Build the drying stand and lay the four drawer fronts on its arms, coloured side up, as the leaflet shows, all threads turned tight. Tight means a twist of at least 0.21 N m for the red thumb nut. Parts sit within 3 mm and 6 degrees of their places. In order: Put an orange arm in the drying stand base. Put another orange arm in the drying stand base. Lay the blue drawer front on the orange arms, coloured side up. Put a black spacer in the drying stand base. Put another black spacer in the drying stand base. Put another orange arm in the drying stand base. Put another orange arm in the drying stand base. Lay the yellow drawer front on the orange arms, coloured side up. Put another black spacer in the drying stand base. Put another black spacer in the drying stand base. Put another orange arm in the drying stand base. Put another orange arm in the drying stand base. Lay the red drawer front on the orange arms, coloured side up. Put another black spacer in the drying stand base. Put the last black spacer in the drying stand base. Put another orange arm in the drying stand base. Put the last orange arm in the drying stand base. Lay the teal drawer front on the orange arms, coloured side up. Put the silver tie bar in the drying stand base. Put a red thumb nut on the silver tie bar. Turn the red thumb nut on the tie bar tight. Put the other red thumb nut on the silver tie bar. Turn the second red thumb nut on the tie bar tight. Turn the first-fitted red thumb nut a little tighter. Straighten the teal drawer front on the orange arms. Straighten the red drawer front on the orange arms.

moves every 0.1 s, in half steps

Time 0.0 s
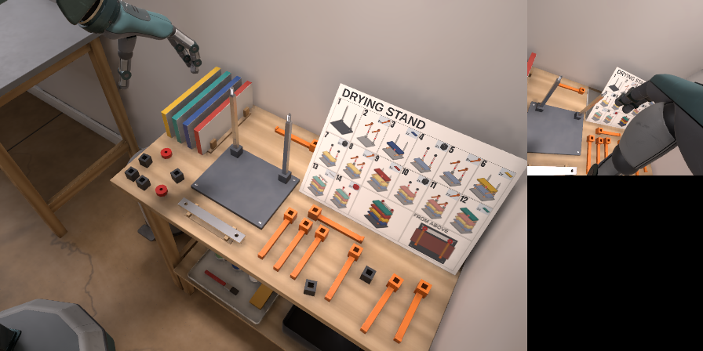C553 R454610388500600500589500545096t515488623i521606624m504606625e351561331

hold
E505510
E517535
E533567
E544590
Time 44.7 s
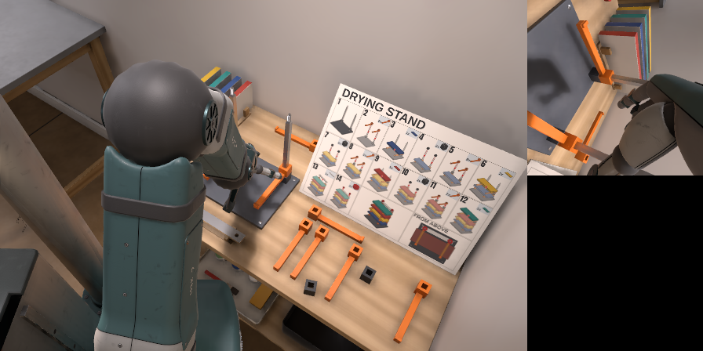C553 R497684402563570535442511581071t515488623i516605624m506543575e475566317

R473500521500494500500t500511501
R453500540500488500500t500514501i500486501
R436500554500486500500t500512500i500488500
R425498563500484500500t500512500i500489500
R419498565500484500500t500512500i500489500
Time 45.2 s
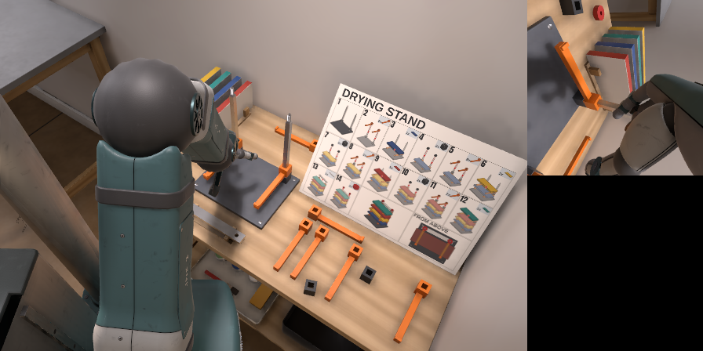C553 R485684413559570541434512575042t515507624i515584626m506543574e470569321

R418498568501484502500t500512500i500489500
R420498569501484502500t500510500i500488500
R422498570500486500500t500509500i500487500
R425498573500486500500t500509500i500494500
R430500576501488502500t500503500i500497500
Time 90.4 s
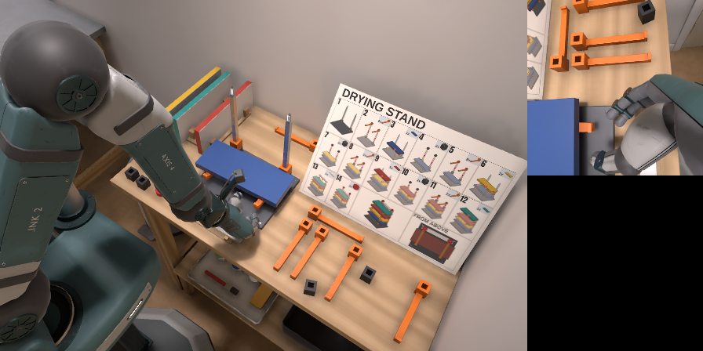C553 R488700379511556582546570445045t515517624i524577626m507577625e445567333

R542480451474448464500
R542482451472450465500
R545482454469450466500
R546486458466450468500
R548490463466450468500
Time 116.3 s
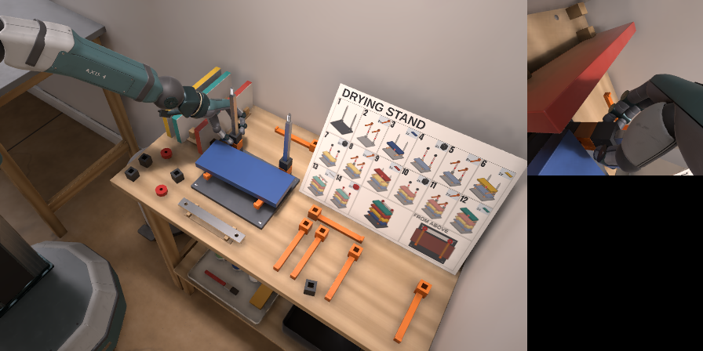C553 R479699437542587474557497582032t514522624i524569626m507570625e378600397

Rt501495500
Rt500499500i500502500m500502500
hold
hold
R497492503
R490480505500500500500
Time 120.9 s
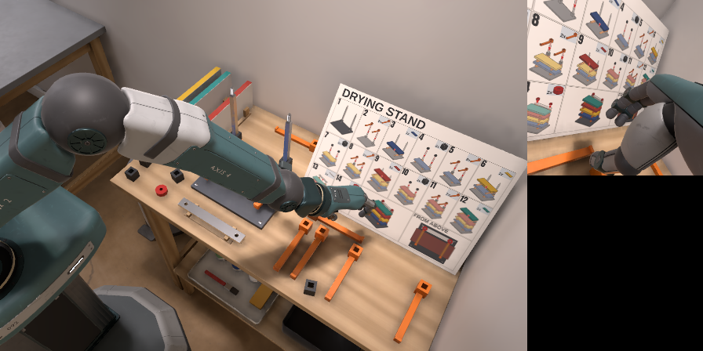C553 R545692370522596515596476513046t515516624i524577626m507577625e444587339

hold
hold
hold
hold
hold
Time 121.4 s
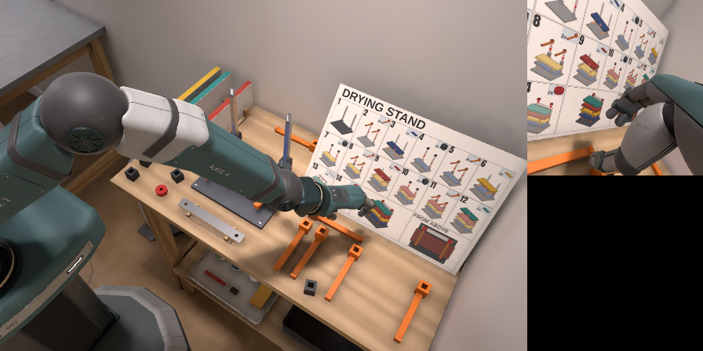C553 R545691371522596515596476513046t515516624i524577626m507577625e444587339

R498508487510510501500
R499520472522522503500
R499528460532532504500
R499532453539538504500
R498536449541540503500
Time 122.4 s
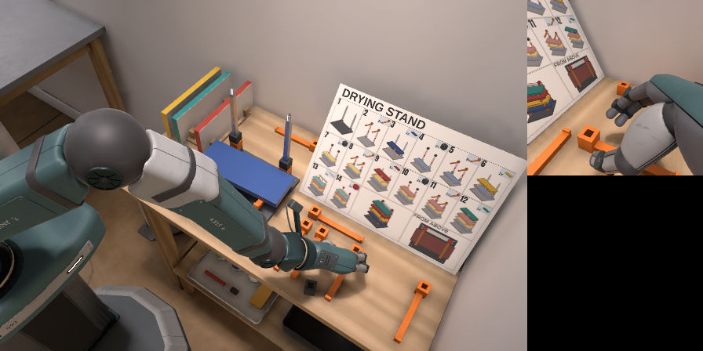C553 R544706352537577552585493449046t515516624i524577626m507577625e451595331

R497522470525522500500
R497516476519518500500
R499510485
hold
R501498498500500500500
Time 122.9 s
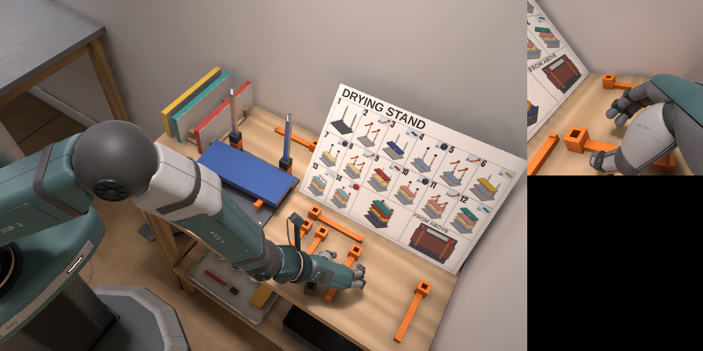C553 R544708348543571556580500440046t515516624i524577626m507577625e453598329

R500498500
R503500503
R515506518500498500500
R529512533500496500500
R532516536500494500500
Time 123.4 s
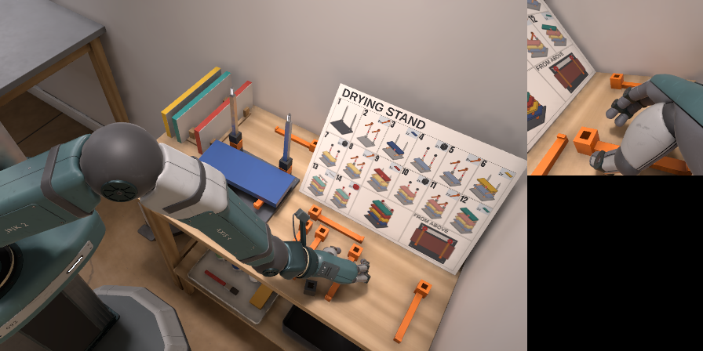C553 R547709352542571557581500441046t515516624i524577626m507577625e454600331

R529518533500496500500
R519520525500496500500
R515518520
R510514514500498500500
R508512509
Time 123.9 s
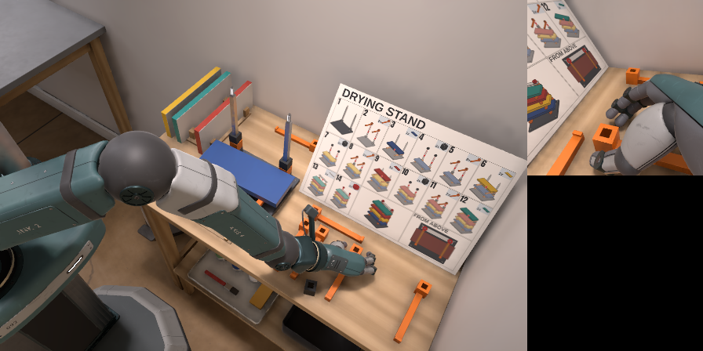C553 R552714358540571558583500444046t515516624i524577626m507577625e456607334

hold
R502502501
hold
hold
Rt500513500i500487500m499488500
hold
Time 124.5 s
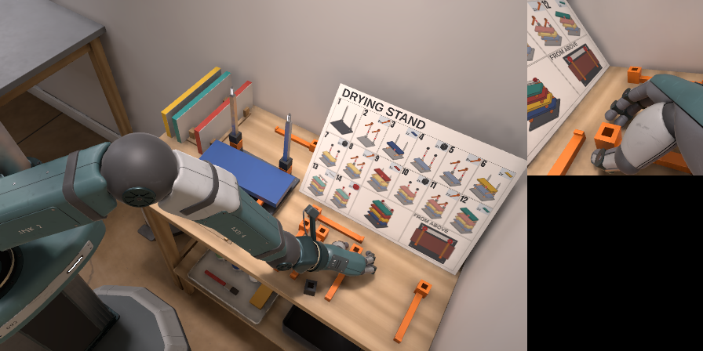C553 R552715359540571559583500444033t515523625i524570626m506571626e457608334

Rt500512500i499487500m500487500
Rt500504500m500494500
Rt500504499i499495499m500498499
Rt502517495i499491497m500494497
R500496500t503527490i498487495m499490495
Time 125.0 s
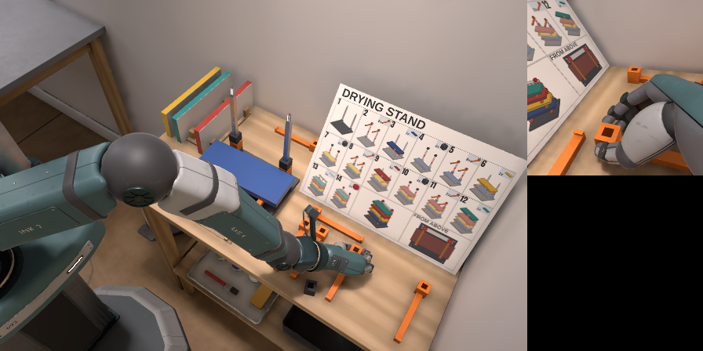C553 R552715359540571559583500444021t515528625i524563626m506564625e457608334

R500486500t503524491i498488495
R500476500t503524492i498486495m499488495
R500470500t502522493
R500462500
R504452501i498487496m500489496
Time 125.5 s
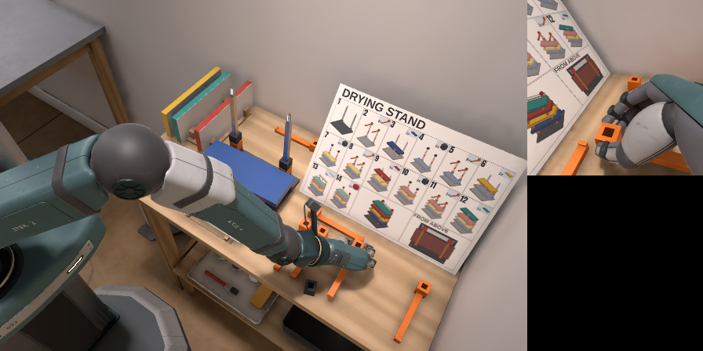C553 R553708359540571559583500444019t515529624i524563626m506563625e455603334

R514438503
R530426506t503521493i498488496m500490496
R542416508t503520494i498489497m499491496
R552410509
R554406508t503519494
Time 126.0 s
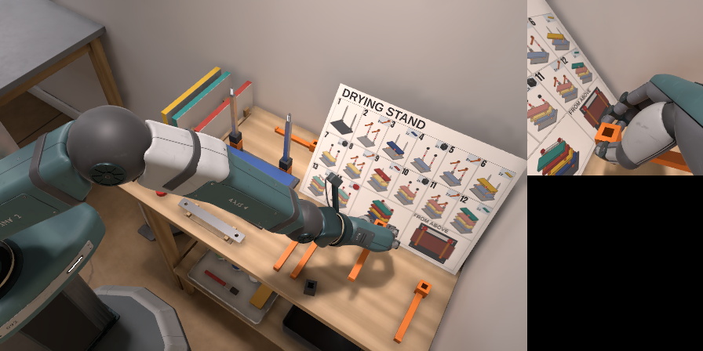C553 R562687360540571559583500444020t515528624i525563626m506563625e451595333

R556404508
R554404508t502518495i498490497m500492497
R554406508
R556406508
R556406508
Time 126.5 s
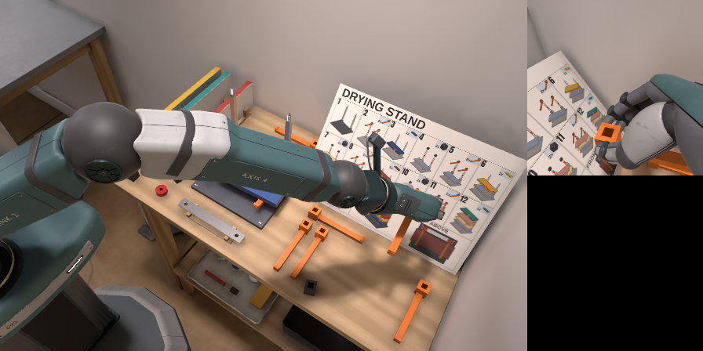C553 R577663363539571559583500444020t515528624i524563626m506563625e450594333

R551412506t502517495
R544422506
R537436504
R528452503
R518470502
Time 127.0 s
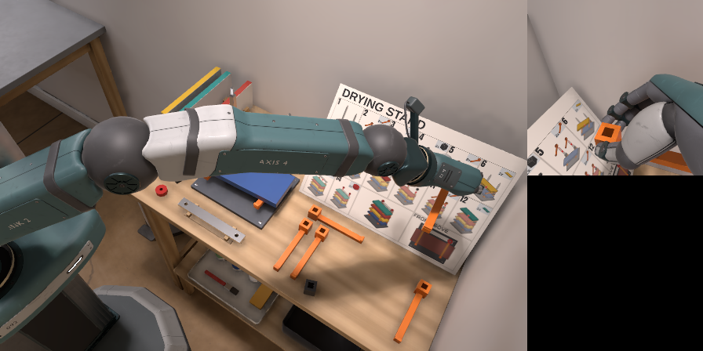C553 R586646364539571558583500444020t515528624i524563626m506563625e453600334

R508486501
hold
hold
hold
B495500500
B485500500
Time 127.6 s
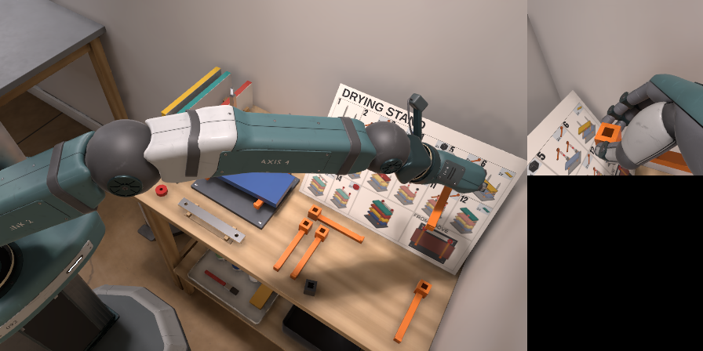C553 R587645364540571559583500444020t515528624i524563626m506563625e454601334

B473500500
B463500500
B453500500
B446500500
B439500500
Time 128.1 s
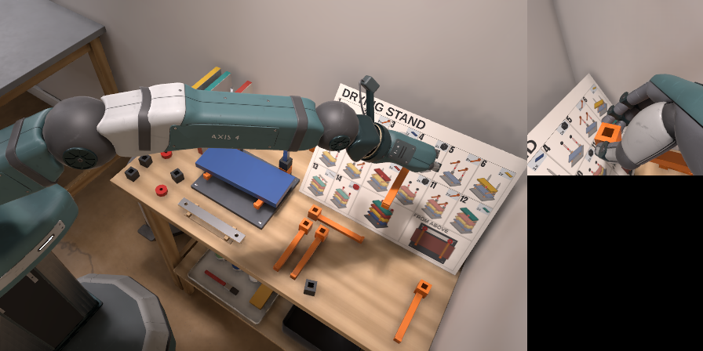C553 R567645377540571559583500444020t515528624i524563626m506563625e437601345

B434500500
B430500499
B429500499
B430500499
B432500500
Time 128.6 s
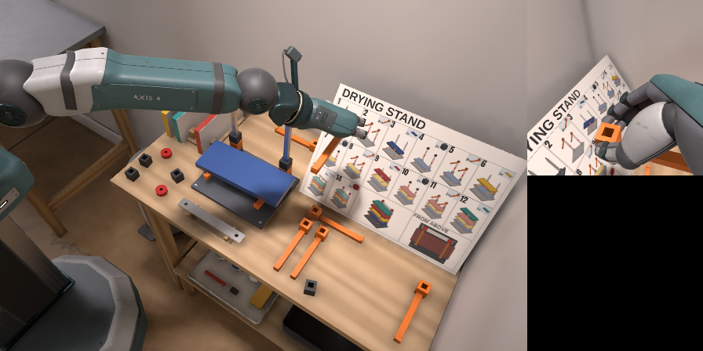C553 R537645396540571558583500444020t515528624i524563626m506563625e407601364

B436500500
B442500500
B449500500
B458500500
B467500500
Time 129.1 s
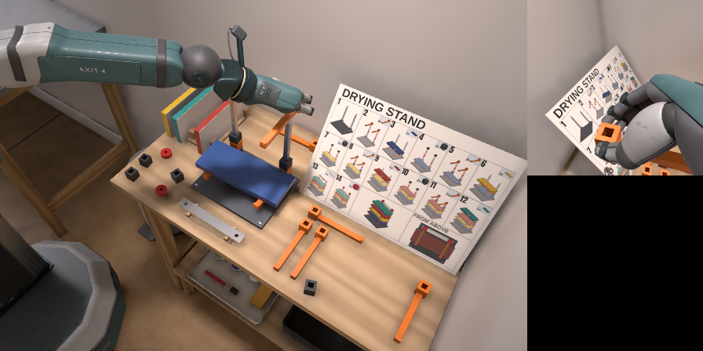C553 R514645411540571558583500444020t515528624i524563626m506563625e383601380

B477500500
B489500500
hold
hold
R508508496t503517495 B500500500
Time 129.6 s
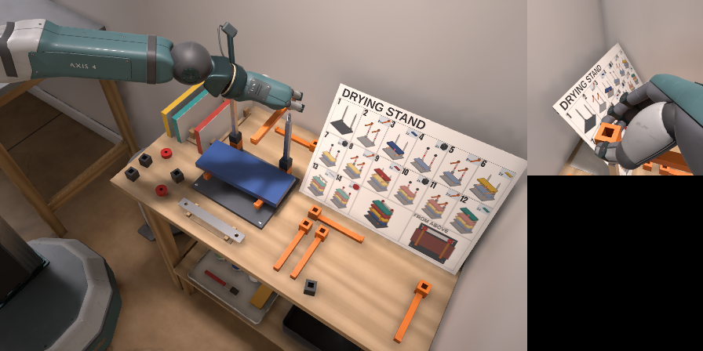C553 R511645413540571558583500444020t515528624i524563626m506563625e378601383

R509514497497500501500
R510522495
R508524496
R503522499
R500524500
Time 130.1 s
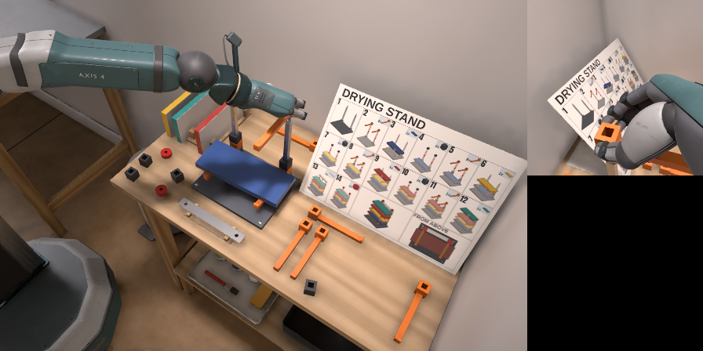C553 R513651413539572558583500444020t515528624i524563626m506563625e380607383

R500524500
R501526498
R498528499
R498532499
R500534500
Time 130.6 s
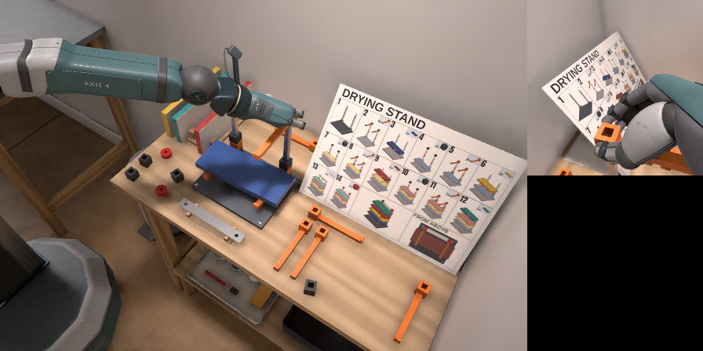C553 R513658413539571558583500444020t516528624i524563626m506563625e381608383

R500538500
R501548498
R501560498
R503578499
R503588499i498491497m499494498
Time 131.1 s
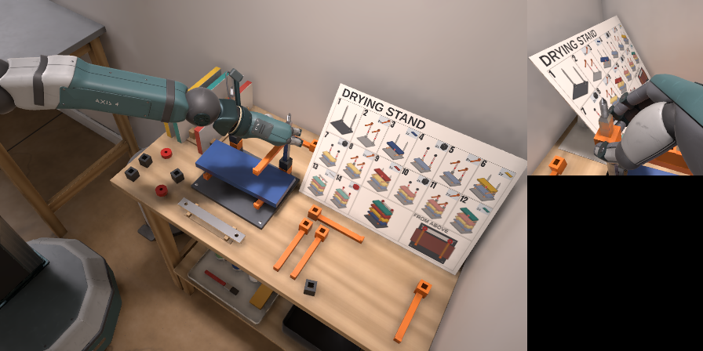C553 R513674413539572558583500444020t516527624i524562626m506562625e382614384

R501584498
R501572498
R501556498
R501542498
R501530498
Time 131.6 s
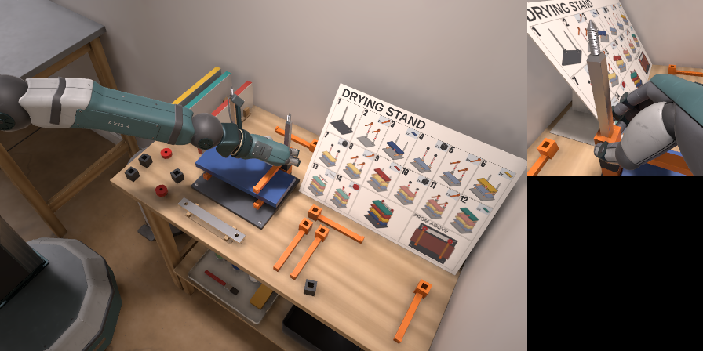C553 R513689413539572558583500444020t516527624i524562626m506562625e385624384

R501522498
hold
Rt501519495m500494497
R501502498
hold
Rt501514496i499493498m500495498
Rt500505499i500498499m500498499
Rt500499500i500501500m500501500
Rt500497500i500503500m500503500
Rt500495500i500505500m500505500
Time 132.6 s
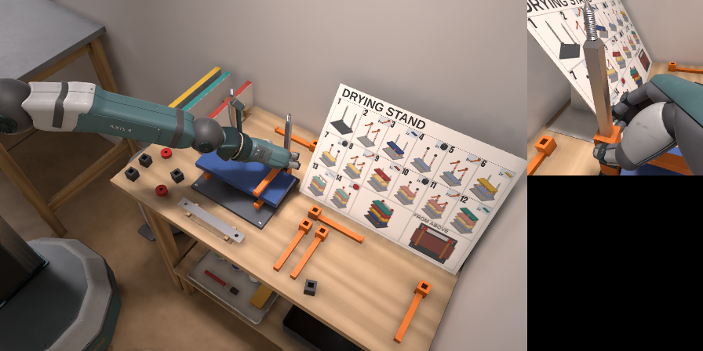C553 R513691413539571558583500444023t515525625i524563626m506563625e385626384

Rt500493500i500510500m500509500
Rt500496500i500507500m500507500
Rt500499500
R500500500t500501500
hold
Rt500501500
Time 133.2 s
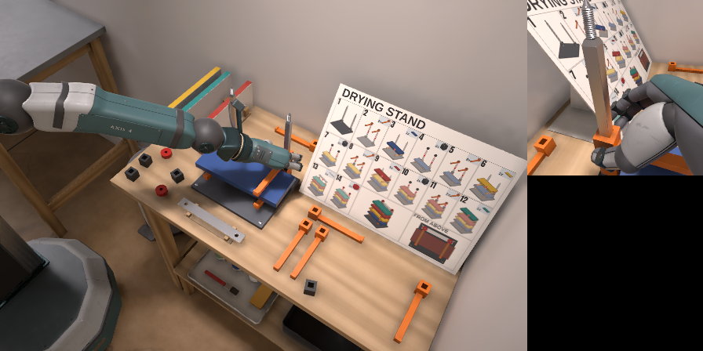C553 R513692413539572558583500444037t515521625i524572626m506572625e385626384

R496494494
R493486489
R490480486500502500500
R488480485
R485478482500502500500
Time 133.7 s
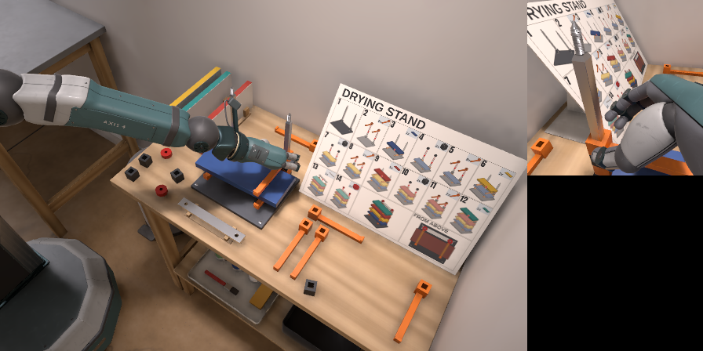C553 R511688410540572557582500443036t515521625i524572626m506573625e384620383

R481476481500502500500
R473478480500502500500
R464482482
R453490484
R445494488
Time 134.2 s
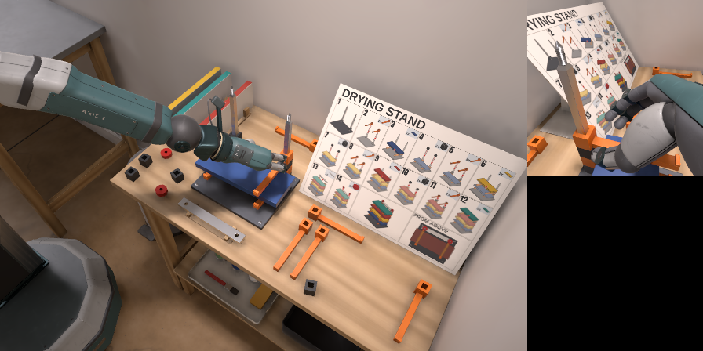C553 R503684405541571557581500442036t515521625i524572626m506573625e380606381

R444498490
R453500491
R472500495
hold
R499500502
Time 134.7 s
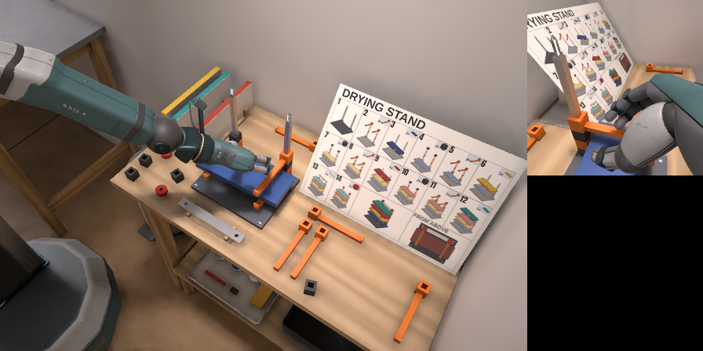C553 R494683404541572556581500441036t515521625i524572626m506573625e376597380

hold
R500500500500500500500
R500500500 B506500500
B517500500
B530500500
B541500500
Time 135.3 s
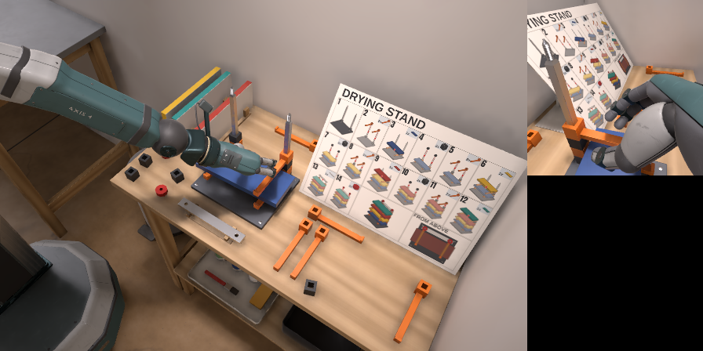C553 R497683402541572556581499441036t515521625i524572626m506573625e381597377

B551500501
B559500501
B565500501
B568500500
B568500500
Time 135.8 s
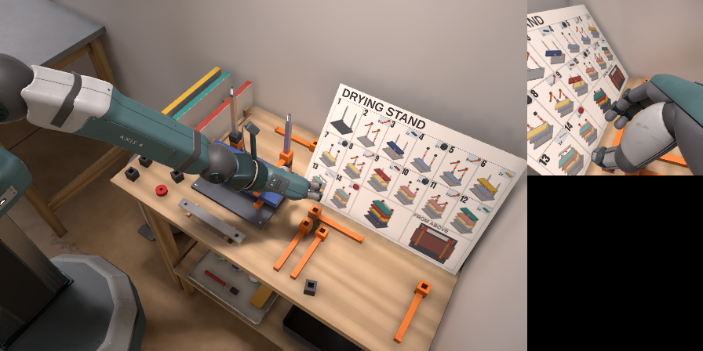C553 R524684384541572556581500442036t515521625i524572626m506573625e407597360

B566500500
B562500501
B556500501
B547500501
B536500500
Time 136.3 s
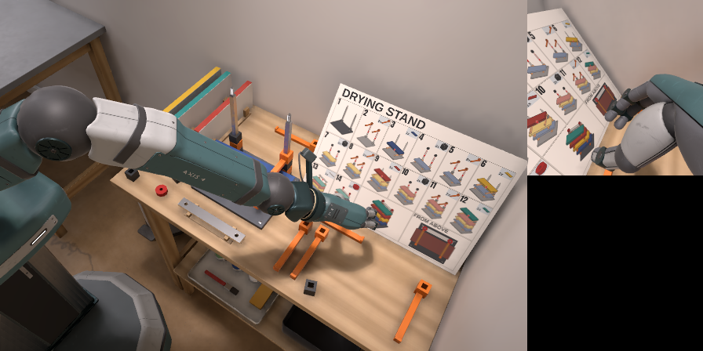C553 R550684368541572557581500442036t515521625i524572626m506573625e432597344

B523500500
B511500500
hold
hold
hold
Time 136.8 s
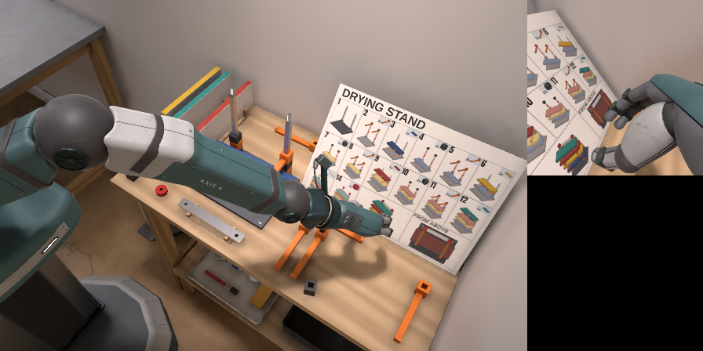C553 R555683365541572557581500442036t515521625i524572626m506573625e437597341

hold
hold
hold
R489486526488486498500
R480470552473472497500
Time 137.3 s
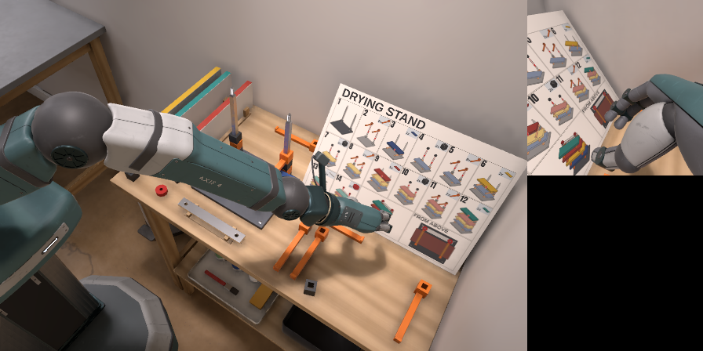C553 R554682368538575555585496447036t515521625i524572626m506573625e437596341

R472456577461460495500
R468452588456454494500
R464452594454452491500
R464452595455452489500
R463452597455450489500
